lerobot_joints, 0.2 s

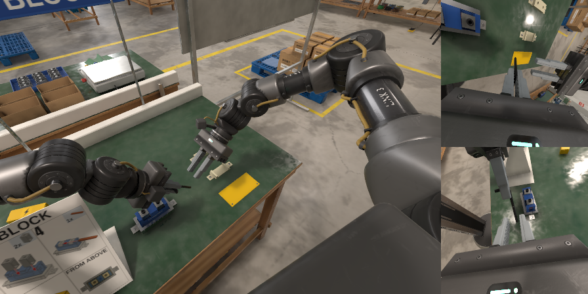R joints 97 43 -125 100 -20 35 -124, 498 -157 1006, -17 75 -64, 98 22 0, 22. L joints 82 15 -94 108 -46 -17 6, 473 -83 1006, 14 -63 -77, 17 -75 64, 5. Torso joints 813. Head -29 46. Camera 121 -39 1510, 61 -33 -72, -48 -88 0
{"right_j1.pos": 97.2, "right_j2.pos": 42.8, "right_j3.pos": -125.1, "right_j4.pos": 99.7, "right_j5.pos": -20.0, "right_j6.pos": 34.6, "right_j7.pos": -124.4, "right_grip.pos": 20, "left_j1.pos": 81.6, "left_j2.pos": 15.3, "left_j3.pos": -93.8, "left_j4.pos": 108.0, "left_j5.pos": -46.3, "left_j6.pos": -16.9, "left_j7.pos": 5.7, "left_grip.pos": 5, "t1.pos": 812.9, "pan.pos": -28.6, "tilt.pos": 45.8}

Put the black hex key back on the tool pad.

{"right_j1.pos": 96.9, "right_j2.pos": 42.5, "right_j3.pos": -125.0, "right_j4.pos": 99.8, "right_j5.pos": -19.8, "right_j6.pos": 34.2, "right_j7.pos": -124.2, "right_grip.pos": 20, "left_j1.pos": 81.7, "left_j2.pos": 15.3, "left_j3.pos": -93.9, "left_j4.pos": 108.0, "left_j5.pos": -46.3, "left_j6.pos": -16.9, "left_j7.pos": 5.6, "left_grip.pos": 0, "t1.pos": 812.8, "pan.pos": -28.5, "tilt.pos": 45.7}
